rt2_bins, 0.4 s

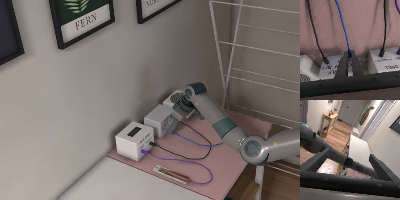R 353 125 1300, -8 95 -29, 93 18 31, 128. L 848 401 848, 46 9 -88, -19 98 0, 11. Camera -134 1446 1890, 62 -59 -52, -71 -70 -6

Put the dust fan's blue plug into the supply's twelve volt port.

0 128 128 128 128 128 128 0 128 127 128 128 128 128 255
